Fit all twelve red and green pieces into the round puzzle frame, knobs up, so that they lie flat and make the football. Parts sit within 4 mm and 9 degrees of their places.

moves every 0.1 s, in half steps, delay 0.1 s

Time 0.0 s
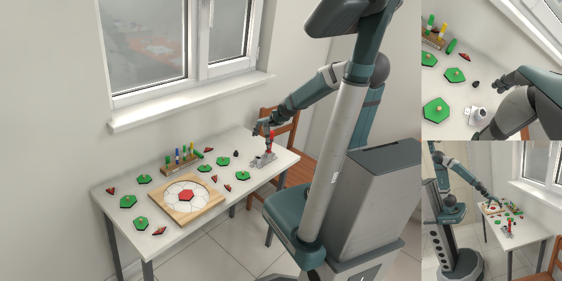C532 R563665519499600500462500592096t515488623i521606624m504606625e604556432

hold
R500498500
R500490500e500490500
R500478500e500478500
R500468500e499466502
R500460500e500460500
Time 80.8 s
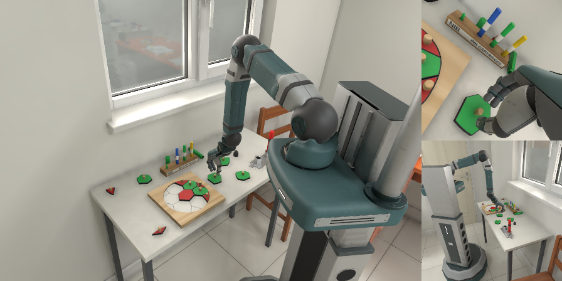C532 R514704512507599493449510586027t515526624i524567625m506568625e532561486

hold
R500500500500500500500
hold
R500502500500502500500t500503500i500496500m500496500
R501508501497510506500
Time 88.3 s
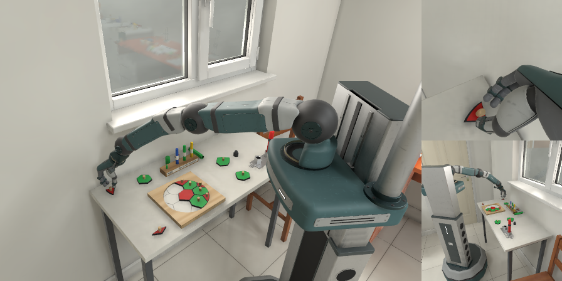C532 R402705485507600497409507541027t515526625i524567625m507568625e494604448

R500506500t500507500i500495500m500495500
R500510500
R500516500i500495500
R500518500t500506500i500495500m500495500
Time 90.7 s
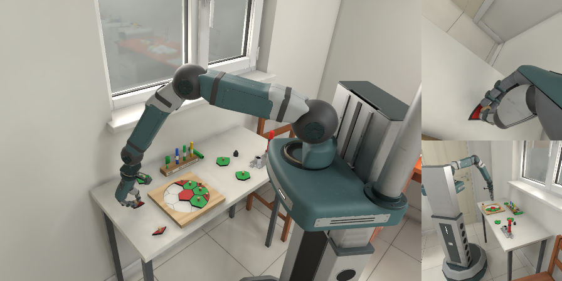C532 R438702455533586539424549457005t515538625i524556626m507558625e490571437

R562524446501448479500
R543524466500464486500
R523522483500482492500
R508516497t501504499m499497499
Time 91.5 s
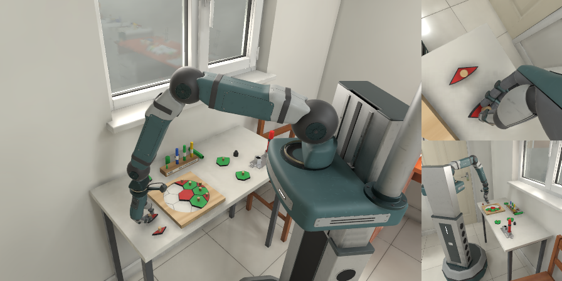C532 R451708446529581550450558435005t515536625i524556626m506557625e488571431

hold
hold
R500502503t500503499i500499500m500499500
Rt501500500i500499500m500499500
R503500506500502500500t500498500i500502500m500502500
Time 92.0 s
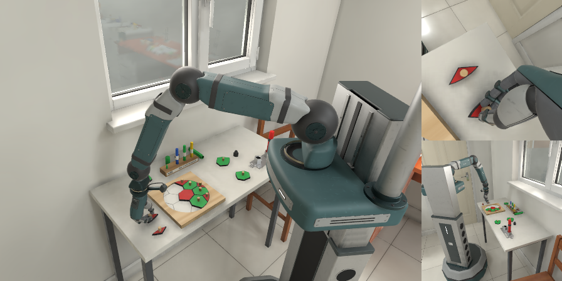C532 R451708446529581550450558436005t515536625i524556626m506557625e488571432

R504498507t500496500i500505500m500505500
R504494507500502500500t500490499i501512500m500512500
R504490507500504500500t500490499i500511500m500512500
R503482506500516506500t500493499i500507500m500506500
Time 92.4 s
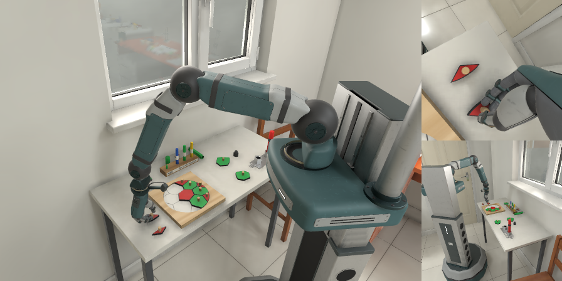C532 R451708448530581550449558436014t515532625i524561626m506562625e489571432

R501476504500532514500t500498500
R501478507499558524500
R501484510494582534500
R503490511489594542500
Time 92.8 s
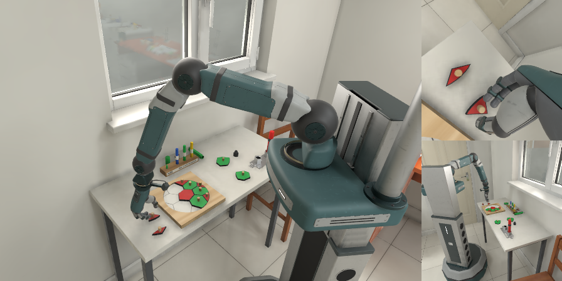C532 R452704448533584542430552451027t515526625i524568626m506568625e490565434

R506496511484596547500
R508502511479590547500
R508506509477578542500
R507510507482554532500
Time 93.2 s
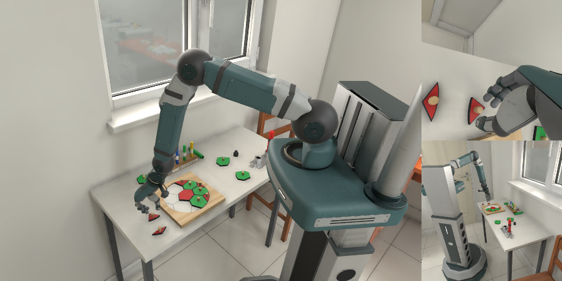C532 R452703450522597512403522506027t515526625i524568626m506568625e492561438

R504510504489532520500
R501506501494516511500
R501502501
R501500501500500500500
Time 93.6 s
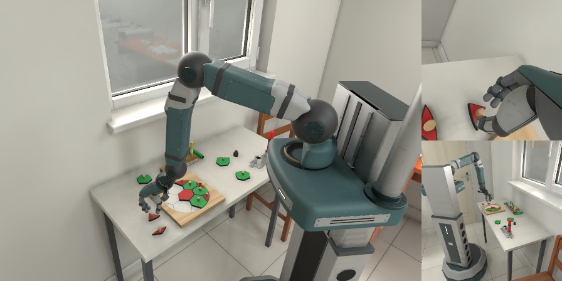C532 R453705450507600498406507532027t515526625i524568626m506568625e492564440

hold
hold
R499506501496510501500t500507500i500494500m501495500
R499514501490518504500
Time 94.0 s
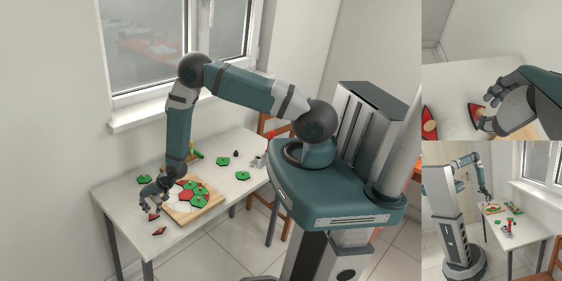C532 R453705450507600498406507533027t515526625i524568626m506568625e492564440

R499518501490516504500i500494500
R500518500494510503500t500505500i500493500m500495500
R500514500t500505500i500494500m500495500
R500510500t500505500i500493500m500495500
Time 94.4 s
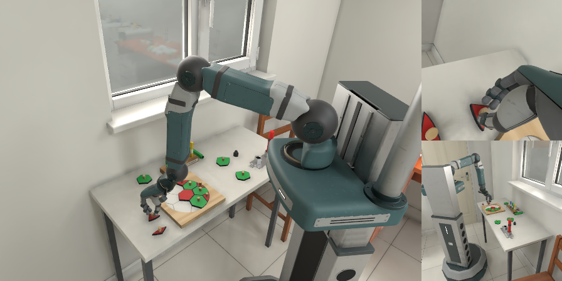C532 R452708450504600491409507542014t516533625i524561626m507562625e492567441

R499506501t500505500i500493500m500495500
R500502500t500502499i500494499m500495500
Rt500504498i499497498m499499499
Rt500505498
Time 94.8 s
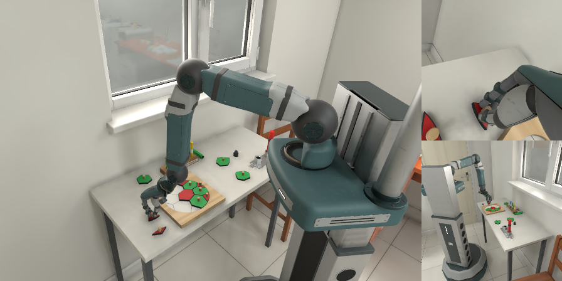C532 R452710450503600491410507542005t516536625i525554626m507557626e492569441

Ri499501499
R501498501
R506484503i499499500m500498499
R516468504500502500500
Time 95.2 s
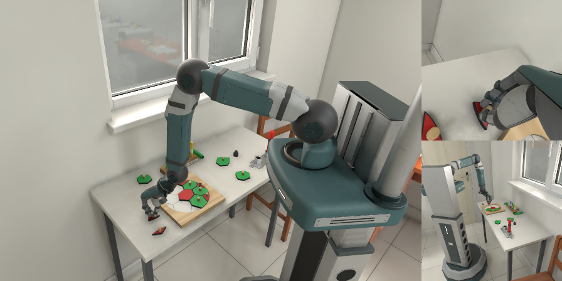C532 R453710450503600491410507542004t515537624i524555625m506558625e492568441

R547458510503504500500
R582456517503506500500
R610466526506510500500
R626482530506512500500
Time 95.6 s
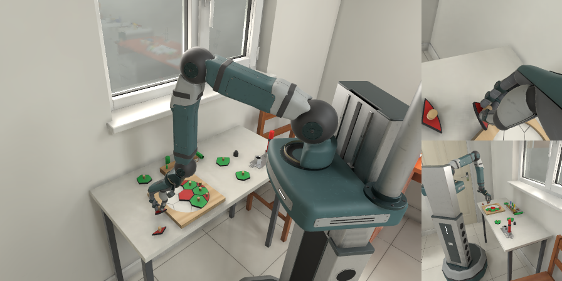C532 R462702452503600492411506545004t515538624i524555626m506558625e495560444

R624498529506514500500
R610510526504514499500
R578516519504510499500
R547518513503506497500
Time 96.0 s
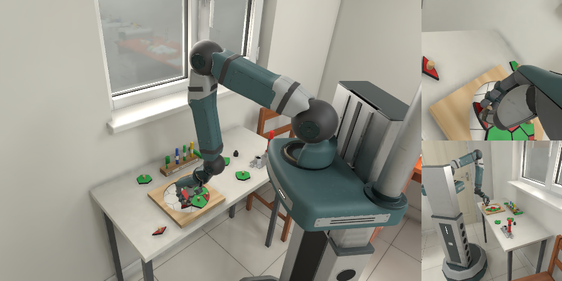C532 R487700458502600496415504553004t515538624i524555626m506558625e500559454

R521512507
hold
R501502501
hold
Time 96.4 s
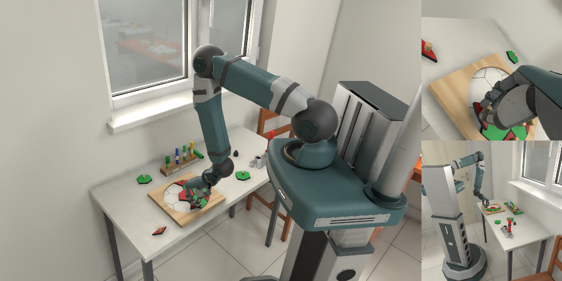C532 R493703459503600497417504555004t515538624i524555626m506558625e501563458

hold
R500500497503496500500
R500504494506494500500
R500508497503496500500
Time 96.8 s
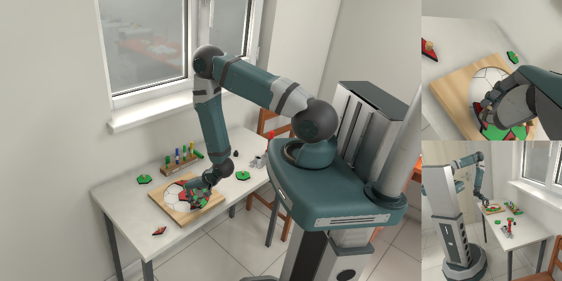C532 R493703459503600498416503554004t515538624i524555626m506558625e501563458

R499510499
R500512500t499503499i500497499
R501514499
R501510501
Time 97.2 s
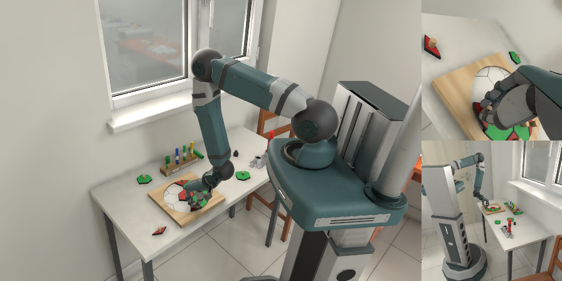C532 R493705459503600499415503553004t515538624i524555626m506558625e501565458

R501506501501498499500
R504506501
hold
R503502500
